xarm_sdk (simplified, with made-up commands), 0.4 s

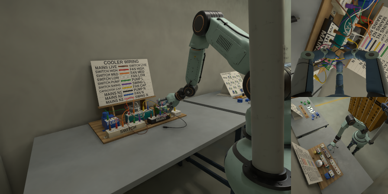R 593 -58 931, 80 23 -55, 57 -5 82, 23, tips 0 -20 133, 17 10 132, -17 10 133. Base. Camera -175 567 1227, 82 -53 -22, -55 -83 -6
arm.set_servo_cartesian([593.5, -57.9, 931.0, 123.8, -9.8, 99.4])
arm.set_gripper_position(138)
arm.move_thumb(0.0, -19.7, 132.7)
arm.move_index(16.8, 10.1, 132.2)
arm.move_middle(-16.6, 9.7, 132.6)
base.move(0.0, 0.0, 0.0)

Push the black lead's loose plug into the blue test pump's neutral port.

arm.set_servo_cartesian([583.1, -60.2, 934.7, 130.5, -21.8, 86.6])
arm.set_gripper_position(135)
arm.move_thumb(0.0, -20.1, 132.8)
arm.move_index(16.8, 10.0, 132.3)
arm.move_middle(-16.3, 9.4, 132.6)
base.move(0.0, -0.1, 0.0)
